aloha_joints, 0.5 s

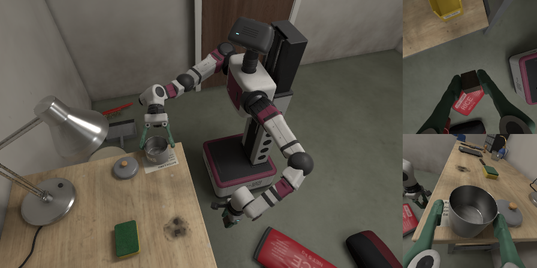R joints 89 -13 32 -120 62 -46, 526 278 924, 17 90 -41, 98 -18 1, 100. L joints -31 96 86 -76 51 -20, 304 520 627, 19 -1 -98, -6 -100 0, 31. Torso joints 477. Camera 523 856 1690, -18 -60 -78, -96 27 1
[-0.540, 1.669, 1.508, -1.319, 0.890, -0.350, 0.31, 1.547, -0.220, 0.563, -2.091, 1.081, -0.807, 1.00, 0.477]

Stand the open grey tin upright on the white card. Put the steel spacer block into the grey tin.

[-0.540, 1.669, 1.508, -1.318, 0.891, -0.351, 0.00, 1.348, -0.139, 0.997, -2.155, 1.322, -0.636, 1.00, 0.477]
